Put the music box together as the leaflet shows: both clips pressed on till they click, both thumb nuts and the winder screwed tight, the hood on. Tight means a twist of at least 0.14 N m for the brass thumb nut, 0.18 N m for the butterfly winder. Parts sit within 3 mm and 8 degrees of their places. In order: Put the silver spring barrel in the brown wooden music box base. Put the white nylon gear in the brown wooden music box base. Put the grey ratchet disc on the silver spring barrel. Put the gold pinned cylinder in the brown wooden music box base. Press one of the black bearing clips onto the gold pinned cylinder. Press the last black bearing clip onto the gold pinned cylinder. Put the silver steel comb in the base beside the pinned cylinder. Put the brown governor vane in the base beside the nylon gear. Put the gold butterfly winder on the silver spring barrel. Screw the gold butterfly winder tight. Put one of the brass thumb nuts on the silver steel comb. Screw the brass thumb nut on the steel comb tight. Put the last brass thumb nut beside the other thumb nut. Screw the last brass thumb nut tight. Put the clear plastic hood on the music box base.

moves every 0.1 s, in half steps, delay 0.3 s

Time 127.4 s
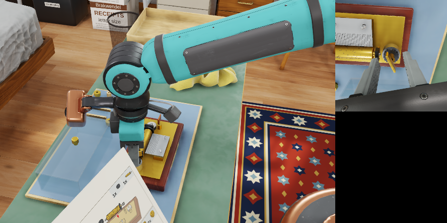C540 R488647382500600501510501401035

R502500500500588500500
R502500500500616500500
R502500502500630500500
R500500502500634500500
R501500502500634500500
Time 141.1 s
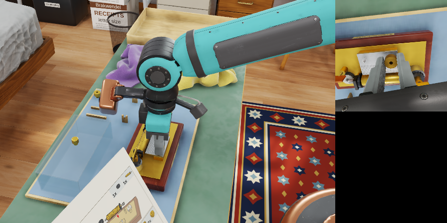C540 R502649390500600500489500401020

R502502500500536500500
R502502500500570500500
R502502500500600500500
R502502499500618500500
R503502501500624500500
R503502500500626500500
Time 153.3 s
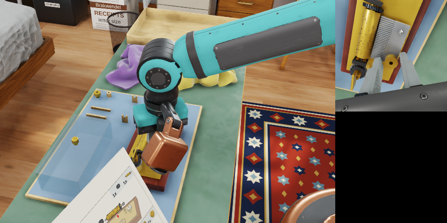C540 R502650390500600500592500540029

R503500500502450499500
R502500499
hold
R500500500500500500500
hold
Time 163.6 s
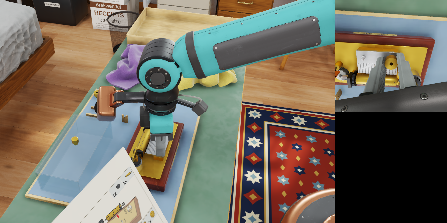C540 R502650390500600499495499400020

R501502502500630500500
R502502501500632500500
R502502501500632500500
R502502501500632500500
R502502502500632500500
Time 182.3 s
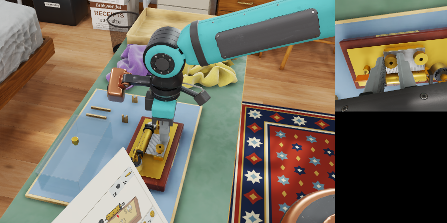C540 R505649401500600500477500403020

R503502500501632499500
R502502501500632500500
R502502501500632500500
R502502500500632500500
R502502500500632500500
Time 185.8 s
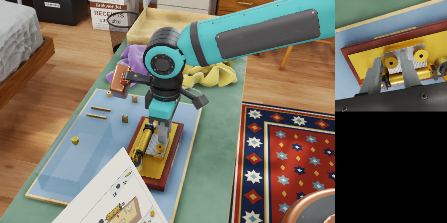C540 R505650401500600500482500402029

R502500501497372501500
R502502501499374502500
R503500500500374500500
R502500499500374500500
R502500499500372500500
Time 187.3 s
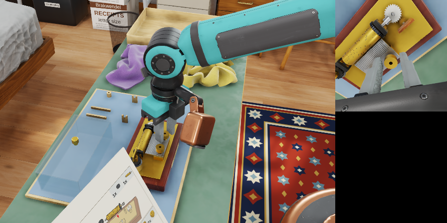C540 R505650401500600500569500572029

R502500501500626500500
R502500501500630500500
R502502500500632500500
R502502500500632500490
R502502500502632502500
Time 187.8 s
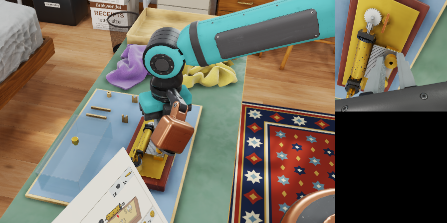C540 R505650401501600500597500524019

R502502499503632501500
R503502501501632502500
R503502500500632500500
R503502499500632500500
R502502501500630500500
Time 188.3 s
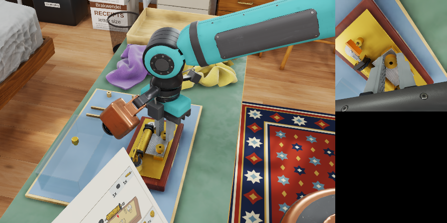C540 R505650401500600500571500430019

R502502500502630500500
R502502500502632500500
R502502500502632500500
R502502499500632500500
R502502499500632500500
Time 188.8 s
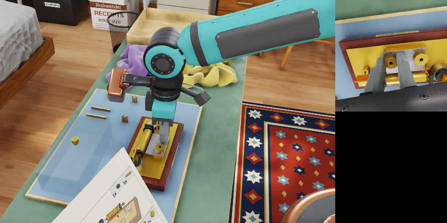C540 R505650401500600499477499403019

R503502500500632500500
R503502499500632500500
R503502499498632499500
R502502500498632498500
R502502500500632498500
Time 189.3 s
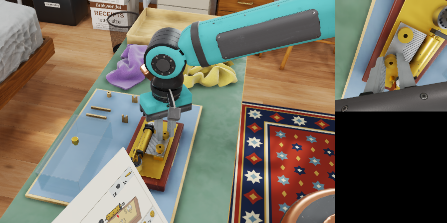C540 R505650401499600500405499469019

R502502499499632498500
R502502499500632500500
R503502500500632500500
R503502500498624499500
R503502499498586499500
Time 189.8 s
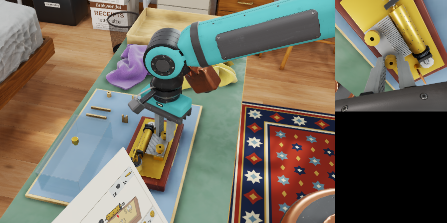C540 R505650401500600501424500565019

hold
hold
R502502500500502500500
hold
hold
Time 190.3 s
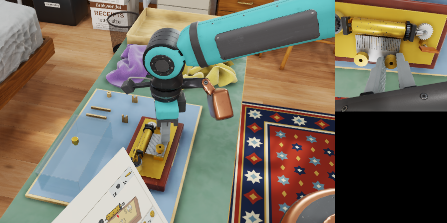C540 R505650401500600500492500600019

R502502500500488500510
R502502500500472500500
R502502500500436500500
R502500500500404500500
R502500500500382500500
R503500499500376500500
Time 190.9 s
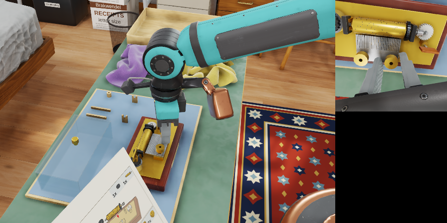C540 R505650401500600500483500599028

R501500498500376500500
R501500499500376500500
R500500500500376500500
R503502501501376502500
R502502502500376502500
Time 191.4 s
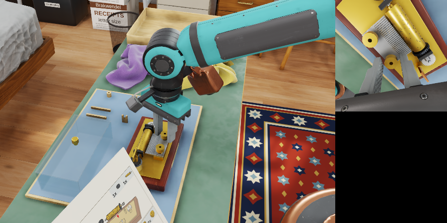C540 R505650401500600500412500548028

R504500500500374502500
R502500500500374500500
R503500499500376500500
R500500500500376500500
R501500499499376501500
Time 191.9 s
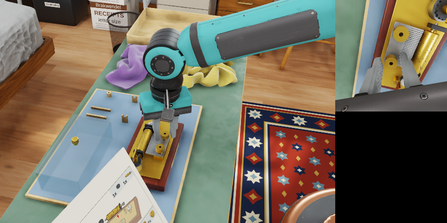C540 R505650401500600500407500464028

R503500500498376501500
R503502501498376501500
R502502501500376500500
R500502500500374500500
R502500500500374500500
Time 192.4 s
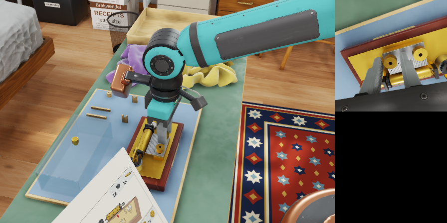C540 R505650401500600500477500403028

R502500501497376501500
R503500499497376501500
R503500500500376500500
R502500499500376500500
R502500499500376500500
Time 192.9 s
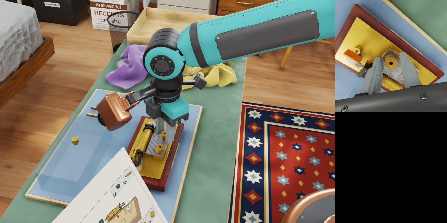C540 R505650401500600500574500433028

R500502500500376498500
R502502502500374500500
R502502500500374500500
R502500501500378500500
R503500499501396498500
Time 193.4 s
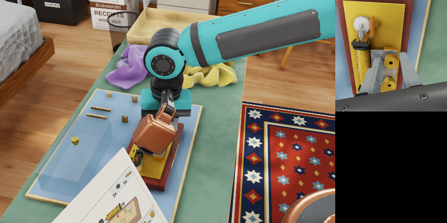C540 R505650401500600500599500513028

R500500500500418497500
R502500499499452498500
R500500500500478500500
R503502501
hold
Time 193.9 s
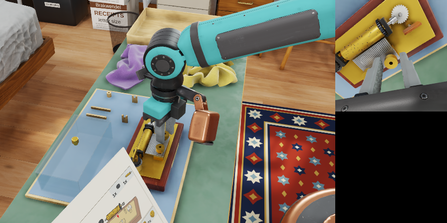C540 R505650401500600500554500584028

hold
R502500499500498500483
R502500499500500500500
R502500499500512500500
R502500499500534500500
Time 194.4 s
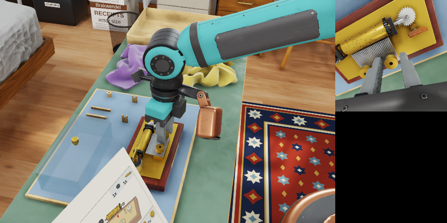C540 R505650401500600500545500589028

R502500499500568500500
R502500499500598500500
R502500499500618500500
R501500501500624500500
R502500501499626502500
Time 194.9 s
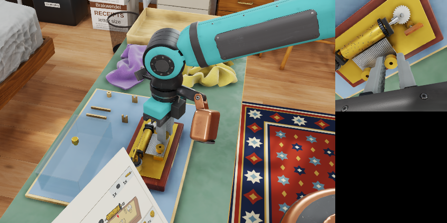C540 R505650401500600500561500580020

R502500501499624502500
R502500500500624502500
R502500500500624502500
R502500500500626502500
R502500499500626500500
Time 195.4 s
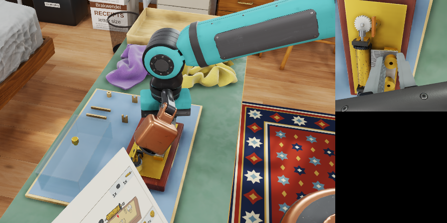C540 R505650401501600500600499498020

R503500501500624500500
R503500500503624500500
R502500501503624499500
R502500501500626500500
R502500500500626500500
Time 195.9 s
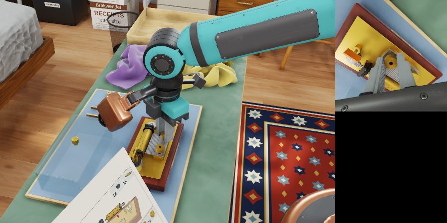C540 R505650401500600499555499416020

R502500500500626500500
R502500500502624500500
R502500499502624499500
R502500499502624499500
R503500500500626500500
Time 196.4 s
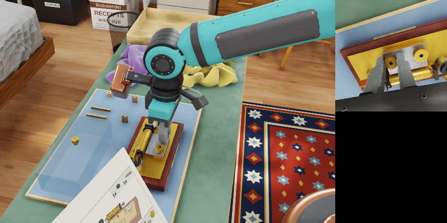C540 R505650401500600500462499408020

R503500499500626500500
R503500499500624500500
R502500500500624500500
R502500500500622500500
R502500500498608500500
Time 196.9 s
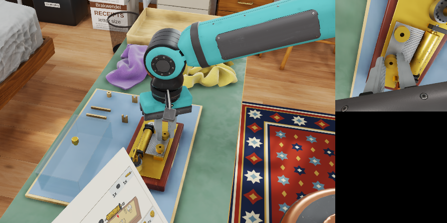C540 R505650401499600500402500480020

R502500499497588499500
R502500499499566498500
R503500500499550498490
R503500500500534500500
R503500500500524500500
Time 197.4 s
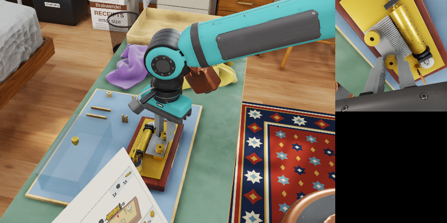C540 R505650401500600500421499562019

hold
hold
R503500500500502500500
hold
hold
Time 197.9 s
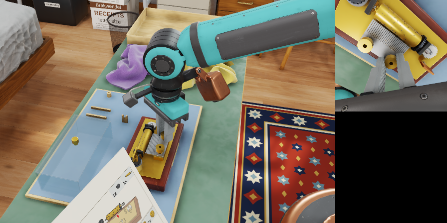C540 R505650401500600500440500580018

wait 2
R503500500500508500500
R503500500500516500500
R503500500500520500500
R503500499500520500500
R503500499500516500500
R503500499500512500500
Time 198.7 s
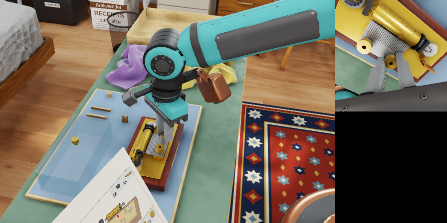C540 R505650401500600500445500584018

hold
hold
hold
R502500501500502500511
hold
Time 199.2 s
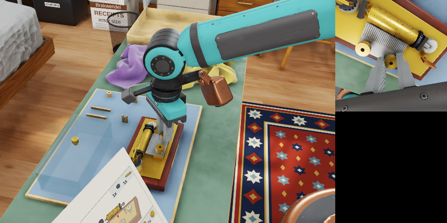C540 R505650401500600500453500588018

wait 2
R501494498
R501484498
R496470498501494498500
R488462498502482496500
R475464496504470493500
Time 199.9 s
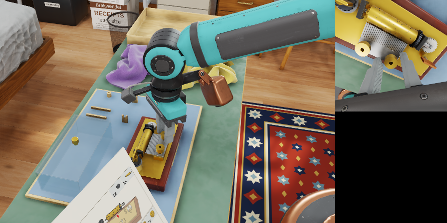C540 R505649401500600500454500589029

R467472493506462490500
R465480492508458491500
R464484492508456491500
R465488493509456492500
R464490493511458491500
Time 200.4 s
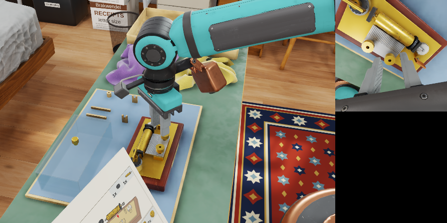C540 R500642400505600503438500579029

R463492492511458491500
R463492490511458495500
R464494492512456495500
R464494492512456496500
R464496493512456497500
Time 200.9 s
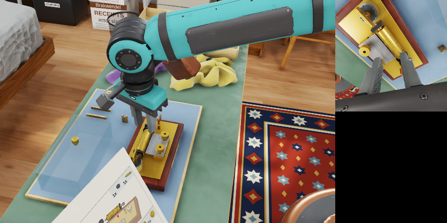C540 R492640399509599512418500557029

R464496494512458497500
R464496492512458498500
R464498493513458499500
R463496493513456499500
R464496493513456500500
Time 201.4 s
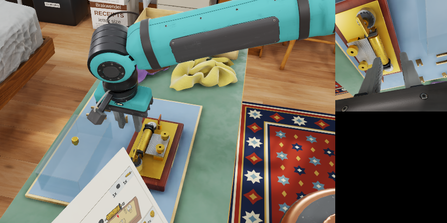C540 R484638397506597524403500526029

R465496493513456503500
R466498493513458503500
R465498494513458504503
R463498494513458505500
R464500494512456505500
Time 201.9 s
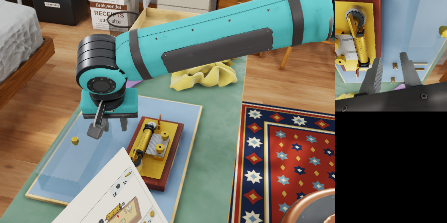C540 R475637395498594534400501492029

R464500494512456506500
R464500492512456507500
R464500494511456507500
R465500492511456510500
R464500494510456510500
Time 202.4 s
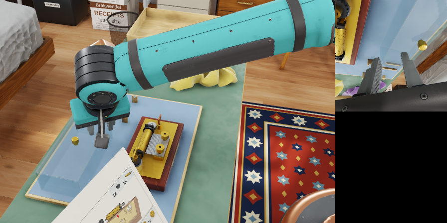C540 R467637394483590540408501460032

R465502492509458511500
R466502494509460510500
R470504494507464509500
R478504496505472509500
R488504498503480506500
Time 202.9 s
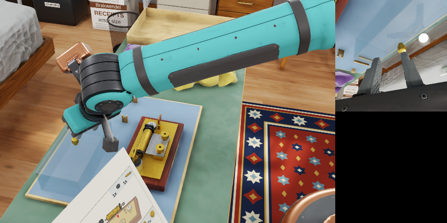C540 R458637392465585539427500432032

hold
hold
R502500501
hold
hold
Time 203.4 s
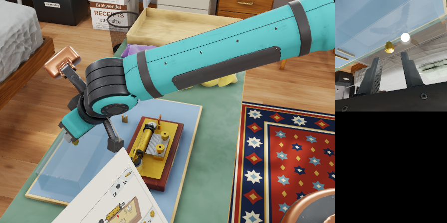C540 R453638391453582534442501418032

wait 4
R500510504
R497522508498500499500
R494532510
R494534510
R496528507
R497520505
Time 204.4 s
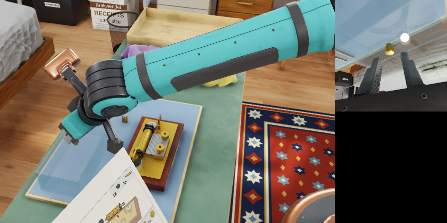C540 R452640392453582533442500418032

hold
hold
hold
R503500499499500502476
hold
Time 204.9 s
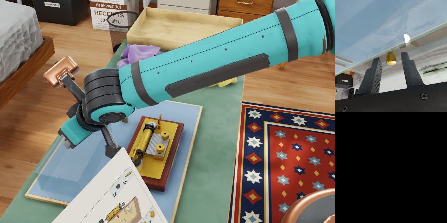C540 R451645393453582533442500418032

hold
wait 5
R502490501
R503474502
R514442504
R530416505
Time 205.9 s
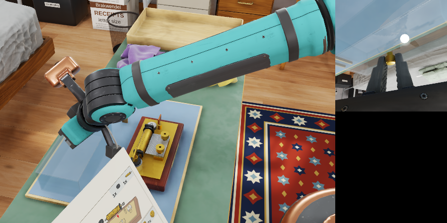C540 R451645393453582533442500418015

R554404508
R575408512500502500500
R594426517
R607444518
R615462520
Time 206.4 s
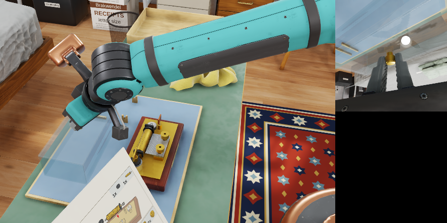C540 R457631394453582533442500418015

R618474523
R617488521
R610500520
R588512515
R560518510
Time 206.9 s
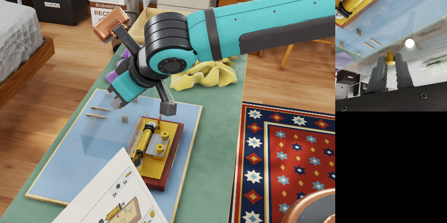C540 R481620398453582533442500419015

R530516505
hold
hold
hold
hold
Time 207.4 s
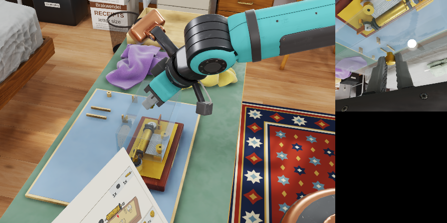C540 R495623400453582533442500419015

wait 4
R501504498502502501500
R502510497
R502520497
R503528499
R502534501
R502536501
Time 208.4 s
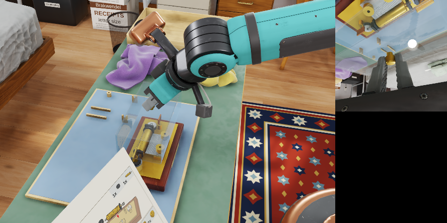C540 R495624400453582534441500419015

R503536499
R503536499
R503532499
R502528501
R503522499
